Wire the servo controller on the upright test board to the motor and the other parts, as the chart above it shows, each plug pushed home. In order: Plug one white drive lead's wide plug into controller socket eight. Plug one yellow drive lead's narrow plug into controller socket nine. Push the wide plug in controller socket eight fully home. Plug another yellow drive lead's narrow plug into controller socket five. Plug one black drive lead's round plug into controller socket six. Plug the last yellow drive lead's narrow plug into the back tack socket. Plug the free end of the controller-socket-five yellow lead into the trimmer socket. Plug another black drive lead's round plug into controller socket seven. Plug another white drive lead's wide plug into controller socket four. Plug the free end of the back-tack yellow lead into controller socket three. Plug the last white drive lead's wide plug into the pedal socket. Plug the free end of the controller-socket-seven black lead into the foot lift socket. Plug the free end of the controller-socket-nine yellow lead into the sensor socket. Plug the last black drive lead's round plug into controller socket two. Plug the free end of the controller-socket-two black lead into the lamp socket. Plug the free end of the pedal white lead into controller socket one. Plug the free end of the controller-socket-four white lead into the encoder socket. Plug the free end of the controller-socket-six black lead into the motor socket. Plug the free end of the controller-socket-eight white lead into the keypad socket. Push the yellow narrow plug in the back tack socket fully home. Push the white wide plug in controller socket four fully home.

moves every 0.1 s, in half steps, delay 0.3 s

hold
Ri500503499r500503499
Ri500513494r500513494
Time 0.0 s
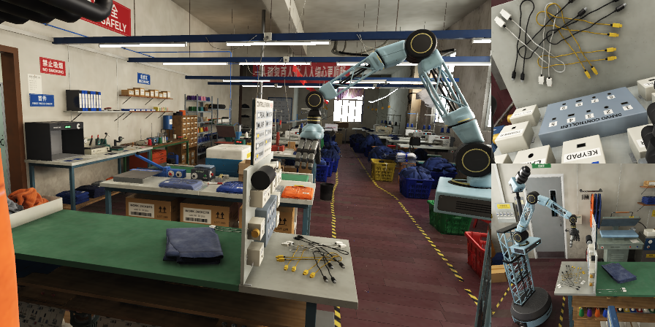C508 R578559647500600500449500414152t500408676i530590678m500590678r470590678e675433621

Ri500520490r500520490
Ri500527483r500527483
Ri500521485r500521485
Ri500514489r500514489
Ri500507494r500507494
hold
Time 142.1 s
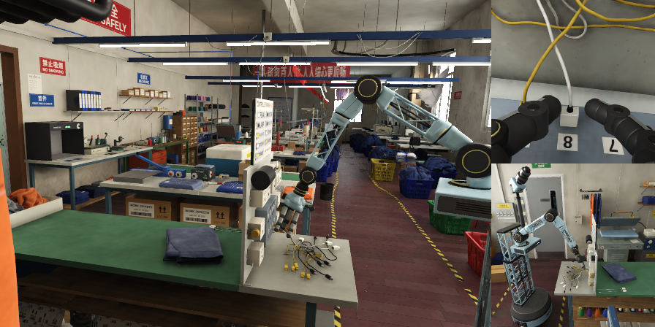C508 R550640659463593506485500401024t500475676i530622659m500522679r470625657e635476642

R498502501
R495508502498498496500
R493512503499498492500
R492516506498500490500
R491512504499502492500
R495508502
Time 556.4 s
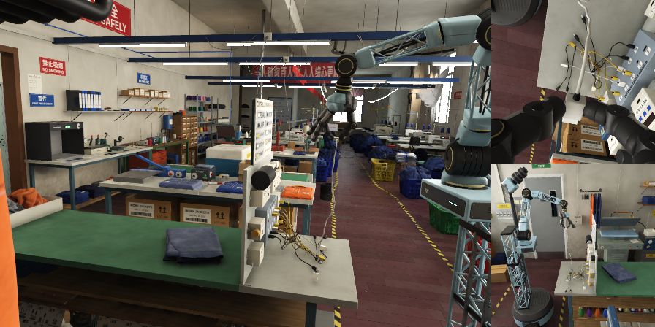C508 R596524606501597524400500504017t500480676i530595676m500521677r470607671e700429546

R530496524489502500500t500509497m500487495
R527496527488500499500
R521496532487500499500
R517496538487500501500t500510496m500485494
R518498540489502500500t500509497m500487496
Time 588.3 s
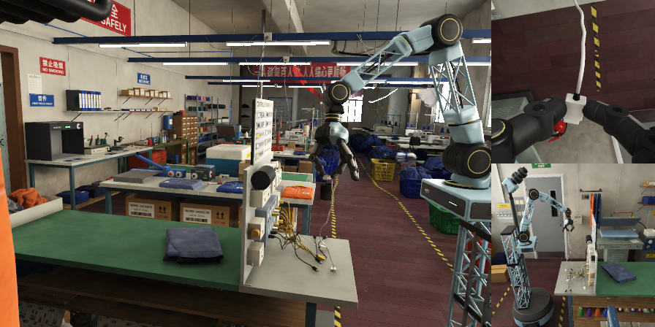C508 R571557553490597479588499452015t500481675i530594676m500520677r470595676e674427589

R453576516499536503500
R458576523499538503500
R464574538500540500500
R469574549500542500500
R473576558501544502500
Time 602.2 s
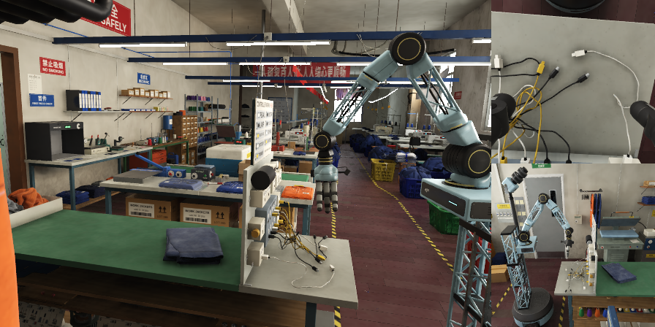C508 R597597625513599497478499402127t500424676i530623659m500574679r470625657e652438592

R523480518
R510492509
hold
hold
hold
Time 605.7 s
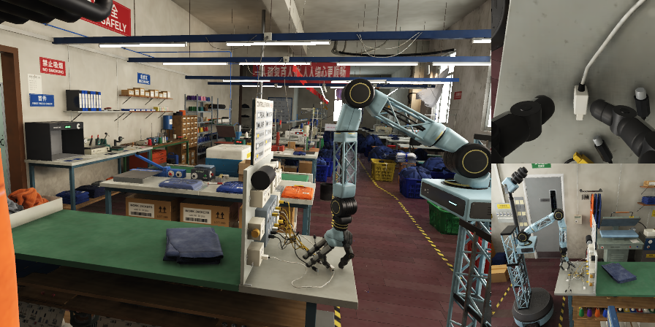C508 R604667615496599514400497493036t500469676i530625657m500528678r470624657e613483609

R512498501
R513494501
R512492501
R512490501
R512490501
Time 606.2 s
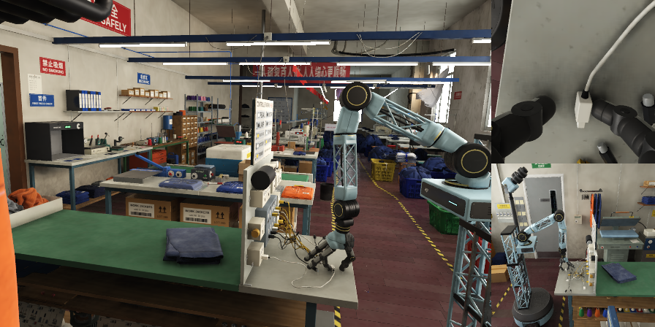C508 R606669615495599514400496493036t500470675i530625656m500529678r470624657e612486615

R513490501
R513490501
R513490501
R513490501
R509488500
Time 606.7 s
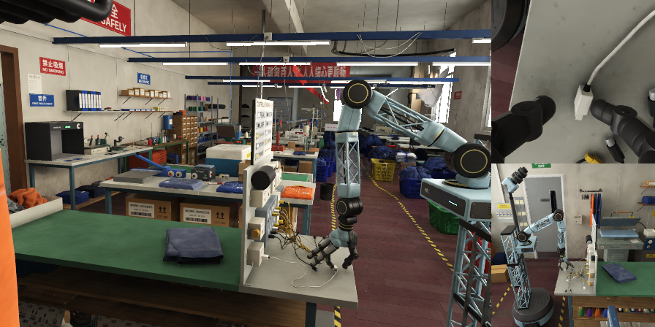C508 R609667615495599514400495493036t500470675i530625656m500529678r470624657e614483618

R500486500
R496484500
R493486499
R493490499
hold
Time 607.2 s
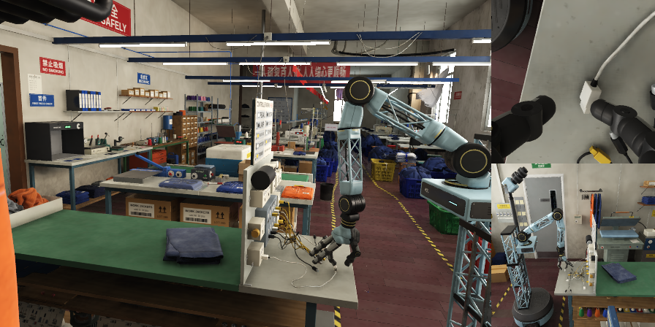C508 R610663615494599514400495493036t500470675i530625656m500529678r470624657e616479618

hold
hold
hold
hold
hold
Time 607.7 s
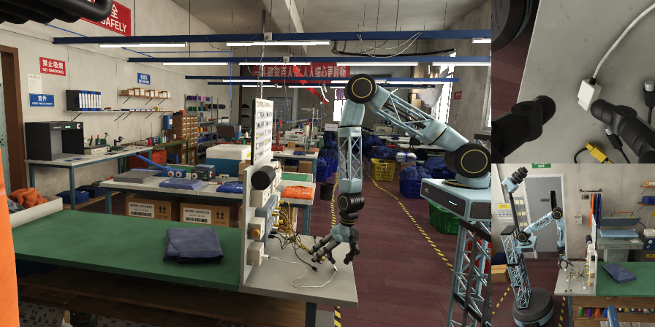C508 R610662615495599514400496493036t500470675i530625656m500529678r470624657e616478615

hold
hold
hold
hold
hold
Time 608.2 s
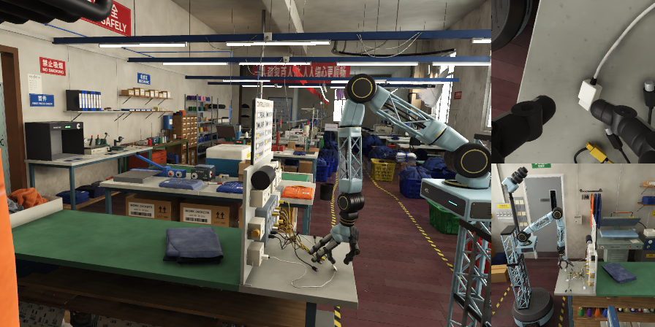C508 R609662615495599514400496493036t500470675i530625656m500529678r470624657e616478615

hold
hold
hold
hold
hold
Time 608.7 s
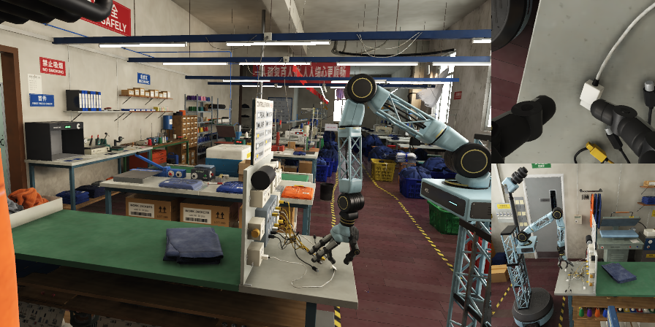C508 R609662615495599514400496493036t500470675i530625656m500529678r470624657e616478615

hold
hold
hold
hold
R500500504500512500500t500502500m500497500
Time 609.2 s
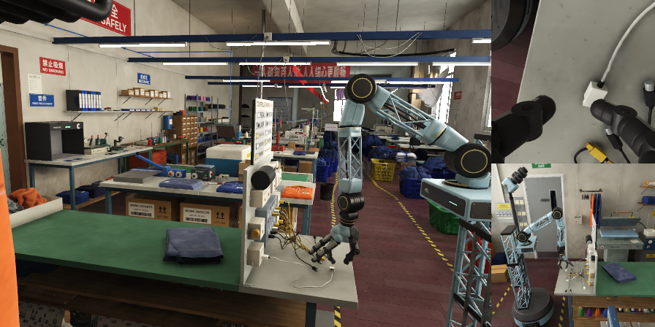C508 R609662615495599514400496493036t500470675i530625656m500529678r470624657e616478615

R497500508499524498500t500504500m500495500
R493500510497532499500e497498479
R493500510497534499500t500504501m500495500e497498473
R495500513498536496500t500504501m500497500e493500453
R494500511498536496500t500504499i500498502m500492498r500498502e488502422
R494500507497532499500t500501500i500500501m500499500r500501500e485508395
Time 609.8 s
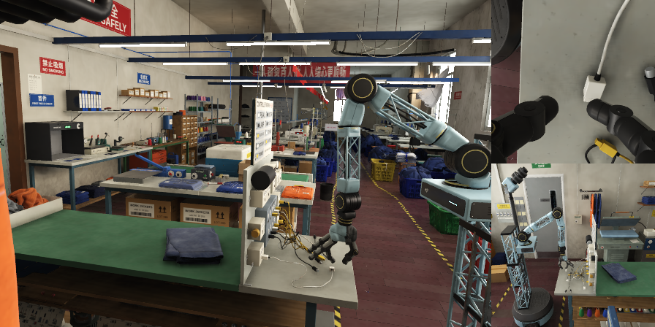C508 R609662617498599513401496515027t500473675i530625656m500524678r470624657e616478611

R493500505498524501500t500501500e486514388
R494498507500522500500e489518400
R495500509500522500500e492518423
R497500508499522498500e495516448
R497500508499520498500
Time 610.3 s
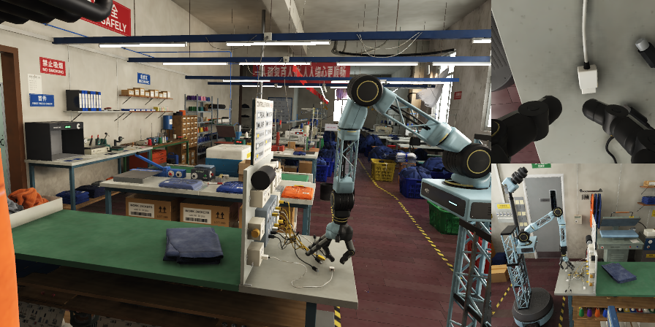C508 R607662620503599511409498542021t500476676i530624658m500521678r470624657e613480587

R495498509500520500500
R493500510500528500500
R489500516497548499500
R484500522495564498500
R475500528494576501500
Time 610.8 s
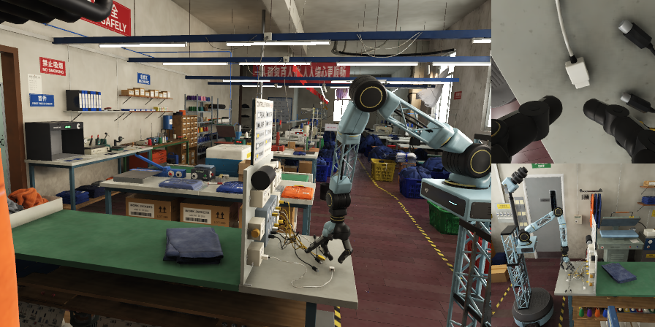C508 R606662622506599509420499561021t500476676i530623658m500521678r470624658e612484577

R472500532494582501500e484536498
R471500533495584502500e485528506
R470500531495584502500e486524519
R471500533495584504500e489518529
R471498533496584506500e490512533
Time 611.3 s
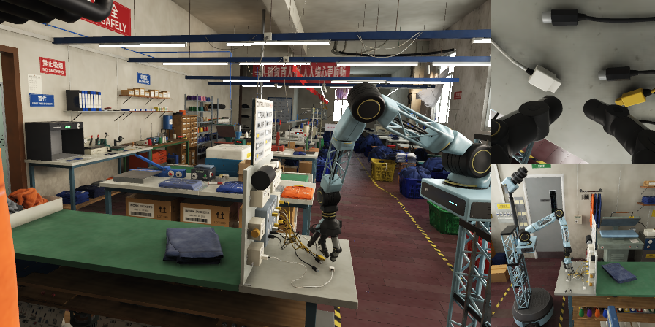C508 R601662628510600499471503596021t500477676i530623658m500521678r470624658e609491572

R472500530496582506500e492508532
R473502529496580506500e493506529
R478508525498566505500e493510525
R484514518498546505500e493512518
R491518508499526503500e493516514
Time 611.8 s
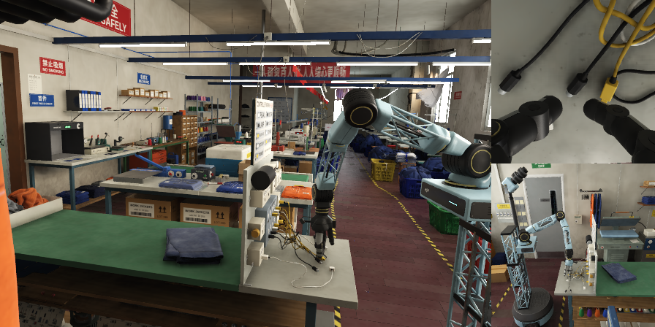C508 R592662637501600490553508584021t500477676i530623658m500521678r470624658e605497580

R497516503
hold
R502502499
hold
hold
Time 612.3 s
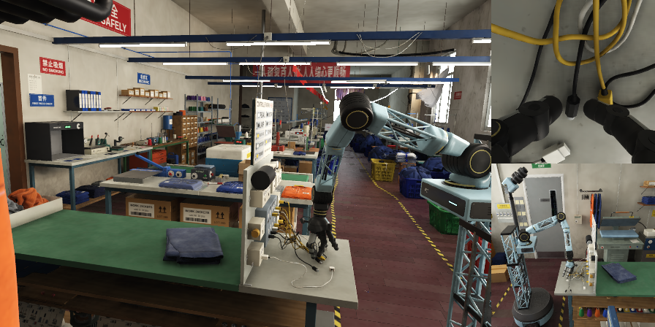C508 R589665639497599490571509570021t500477676i530623658m500521678r470624658e604500583

R499500498
R499500492504496498500
R497500488505494496500
R496500486507492495500
R497500488507492495500
R499504492
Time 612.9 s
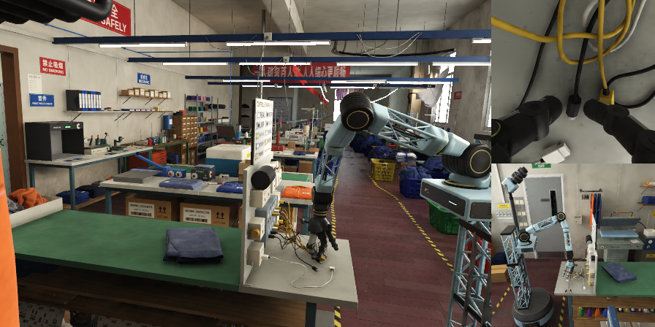C508 R589665638498600492569507572021t500477676i530623658m500521678r470624658e604500580

R498508496502498499500
R501510502
R503506503
R506504504
R507502506
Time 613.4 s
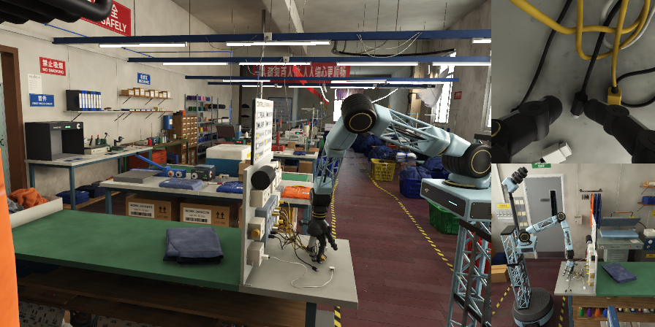C508 R589667636501600495566503575021t500477676i530623658m500521678r470624658e604502576

R508500508
R507500506
R503502503
R500506500
R497508499m500501500
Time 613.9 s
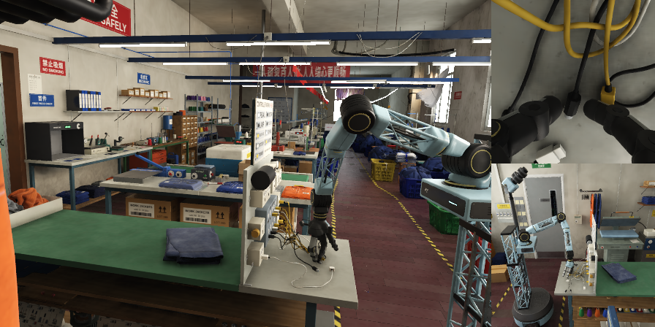C508 R590667637501600495566503575021t500477676i530623658m500521678r470624658e604502577

R499508498
R499506498
R500504500
R500504500m500502501
hold
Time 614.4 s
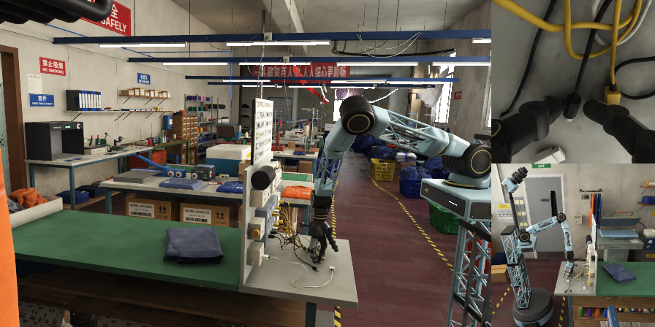C508 R590669637501600495566503575021t500477676i530623658m500521678r470624658e603503578

hold
Rm500499500
Rm500499500
R500502500
R500504500t500501500m500498500
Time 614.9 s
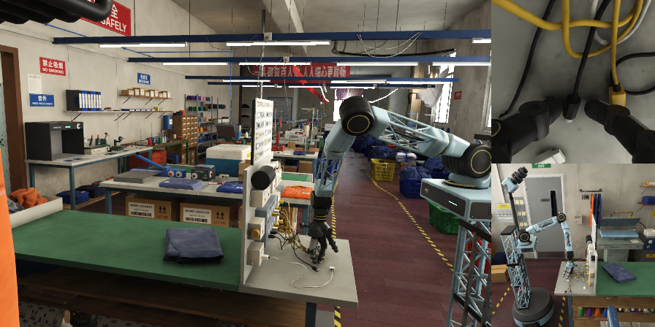C508 R590670637501600495566503575022t500477676i530623658m500522678r470624658e603504578

Rt500505500m500495500
Rm500495500
Rt500505500m500495500
Rt500502500m500495500
Rt500503499i500501499m500494498r500499500
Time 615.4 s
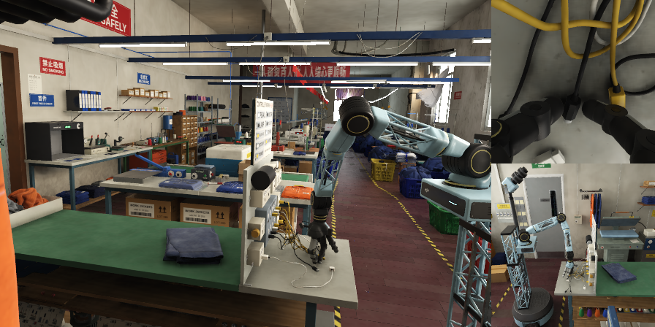C508 R590670637501600495566503575015t500480676i530623658m500518678r470624658e603504578

Rt500508497i500497502m500487495r500496503
Rt500512495i500493506m500482492r500493506
Ri500491507r500493505
Rt500513495i500493505m500482493r500494504
Ri500494504r500495503
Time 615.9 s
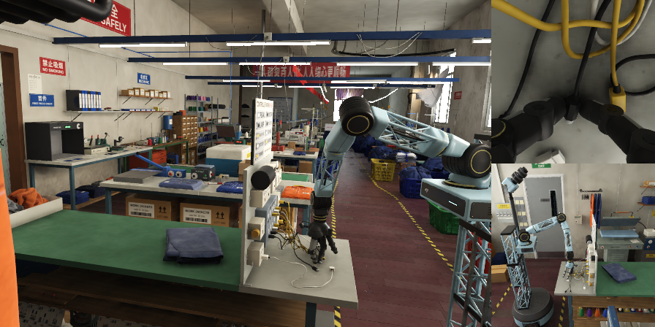C508 R590670637501600495566503575011t500481676i530618663m500515678r470616664e603504578

R500494500i500493504r500499501
R500486500i500493504
R500476500i500493504m500482492e506484489
R500468500i500492504r500502499e509480485
R500460500
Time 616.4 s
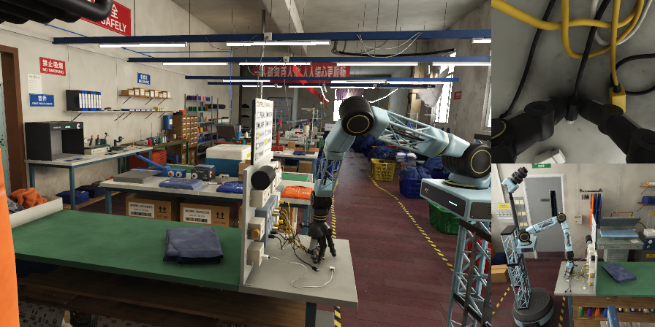C508 R590669637501600495566503575010t500482676i530606671m500515678r470606671e603503578

R501458502i500494503
R502472499i500495502
R500488500
hold
hold
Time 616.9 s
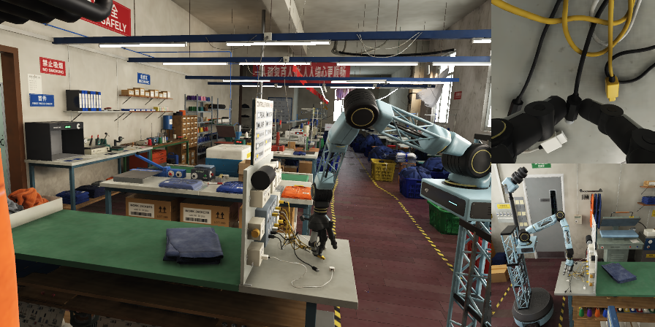C508 R590660637500600495566504575010t500482676i530597675m500515678r470608670e606496575

hold
hold
hold
hold
hold
R499490498500496500500
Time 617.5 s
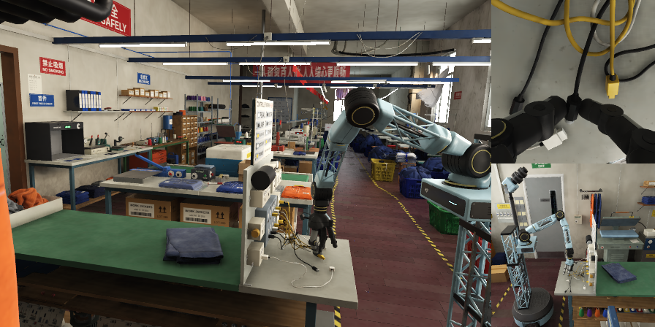C508 R590659637501600495566503575010t500482676i530595676m500515678r470608670e606496575

R497478499500492500500t500518492i500501500m500474487
R497458499499486498500t500522490m500468484
R495444498499480498500m500468483e519466483
R492440497499472498500i500499500e522462480
R491442495498462496500e521464484
R490450493498446495500e519468488
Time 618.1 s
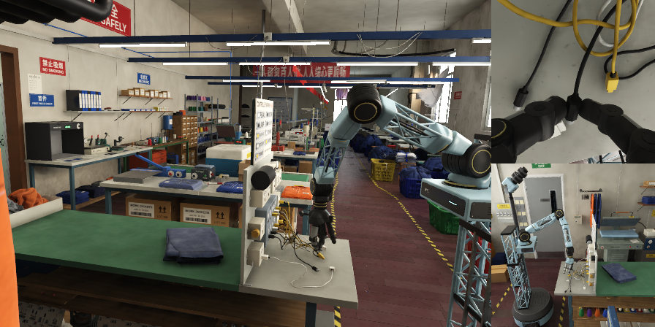C508 R590651637502600495558503581009t500482675i530596676m500515677r470608670e609490573

R489456494499432494500e517474488
R487464490499424494500e516478486
R484466489499422494500e516478486
R486466489501420493500e517476484
R488466488504420494500e520474480
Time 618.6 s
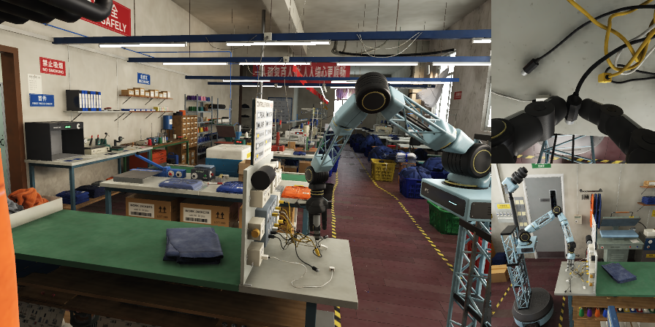C508 R587638635508600496509503600009t500482675i530595676m500515677r470608670e614482570

R488468488504420494500e522472481
R488468488504420494500e523470483
R486466489505420496500e527466486
R488466488507420495500
R489468485507420497500
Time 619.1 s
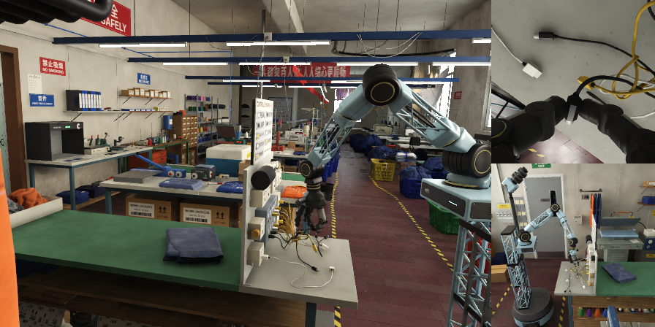C508 R583630633513599507439502579009t500482675i530595676m500515677r470608670e620474566

R488470483506420499500
R484474479506422499500
R480478474506422499500
R477482467507420501500
R476482465507420501500
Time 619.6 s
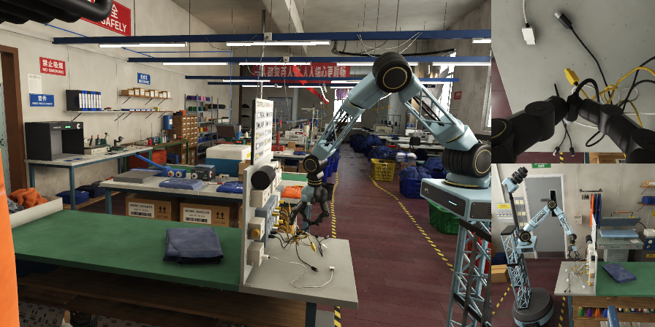C508 R580621629504598520401501516009t500482675i530595676m500515677r470608670e629463565

R476484465506420504500
R476484465506422504500
R475484467504422505500
R475486467502422505500
R467488464502430505500
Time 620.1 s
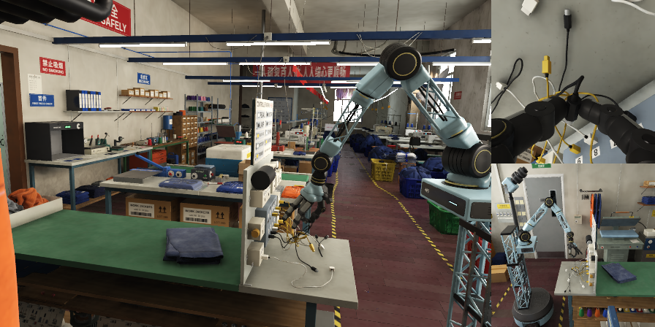C508 R573617620486596522417501444009t500482675i530595676m500515677r470608670e636453572

R458492459501440506500
R444498448500454504500
R434502444499464503500
R428504440499472503500
R428506440497474503500e472526501
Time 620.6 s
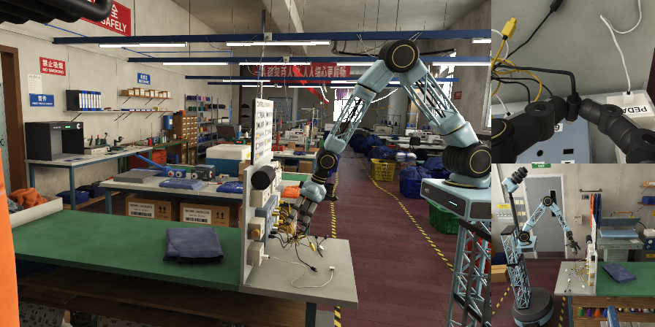C508 R564615610472595513461501408009t500482675i530595676m500515677r470608670e639448585

R429504448497478503500e473526503
R431502462499484503500e473528508
R437506482499490503500
R448514496498494501500
R464522503
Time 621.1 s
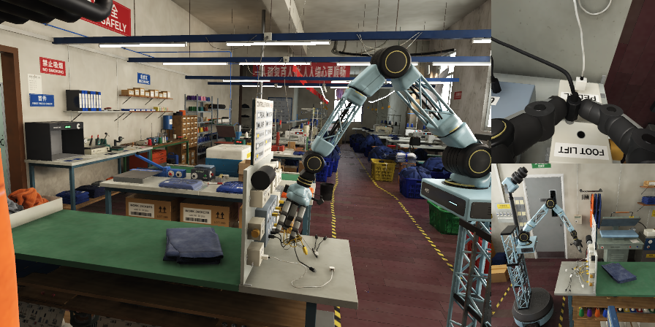C508 R543616594468595505486500401009t500482675i530595676m500515677r470608670e632456586

R476528506
R486522504
R492514501
hold
R500502500
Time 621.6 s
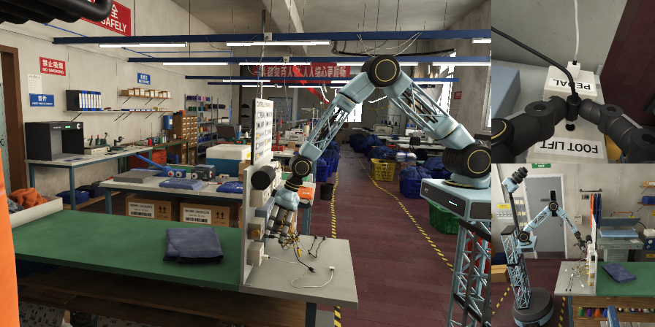C508 R534621594468595503489500401009t500482675i530595676m500515677r470608670e626462589

hold
hold
hold
hold
hold
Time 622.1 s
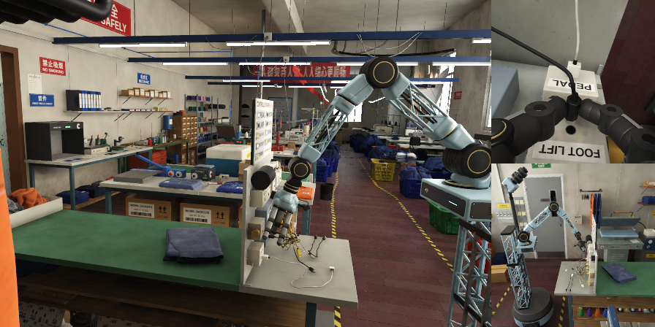C508 R533622594468595503489499401009t500482675i530595676m500515677r470608670e624464589

hold
hold
hold
hold
hold
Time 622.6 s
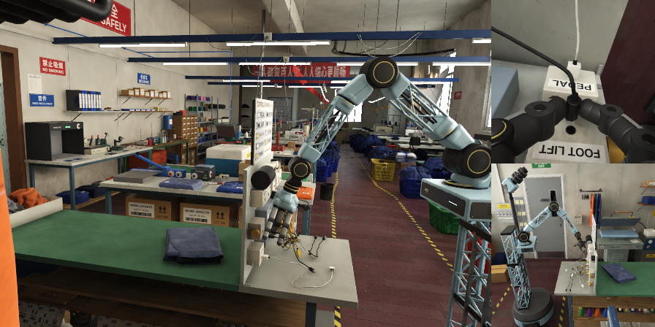C508 R533622594468595503489499401009t500482675i530595676m500515677r470608670e624464589

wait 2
R497500499
R495500498502502499500
R493498499
R490498498500502500500
R489498500500504500500
R488500499
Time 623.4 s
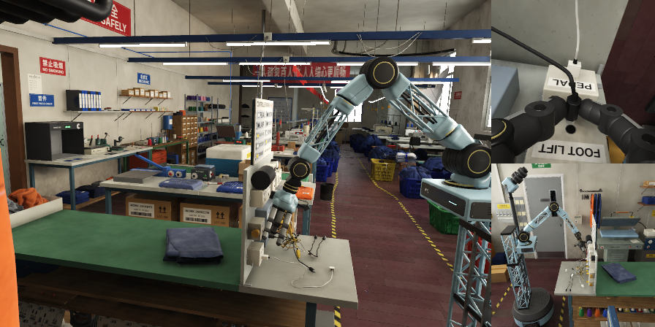C508 R532622594468595504488500401009t500482675i530595676m500515677r470608670e624464588

R489500496
R493498499
R495498502
R494498501
R494500501
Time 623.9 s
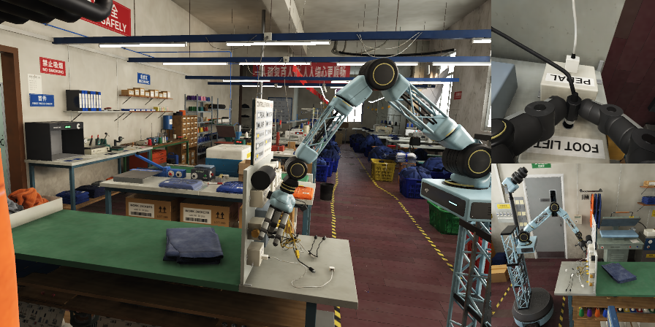C508 R530622594469595505486500401009t500482675i530595676m500515677r470608670e623465587

R494500501
R495500502
R494498501
R494500501
R494500501
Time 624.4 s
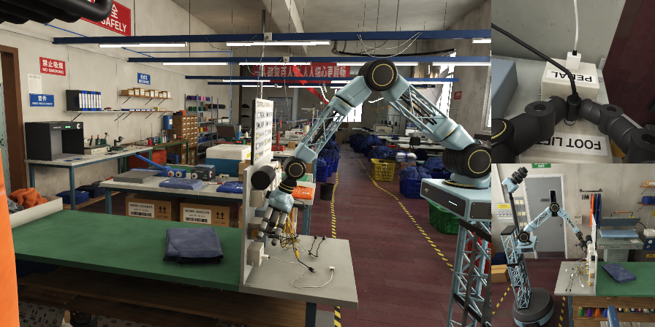C508 R528622594469595505486500401009t500482675i530595676m500515677r470608670e622466587

R492500501
R492500501
R502500499
hold
hold
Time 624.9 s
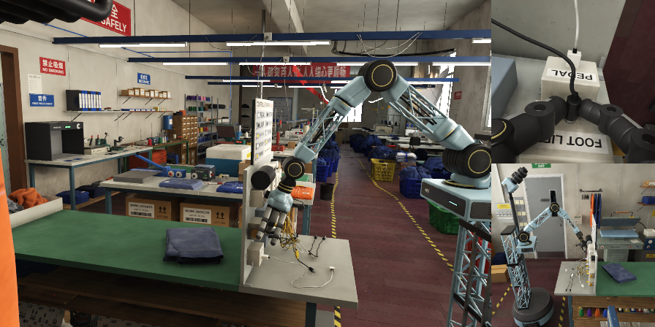C508 R527622594469595505486500401009t500482675i530595676m500515677r470608670e622467587

hold
hold
hold
hold
hold
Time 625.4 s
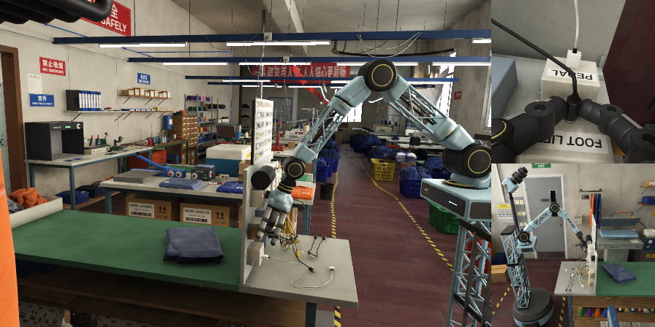C508 R528622594468595505486500401009t500482675i530595676m500515677r470608670e622466587

R499500498
R497500499
R496498500
R494498501
R492500501
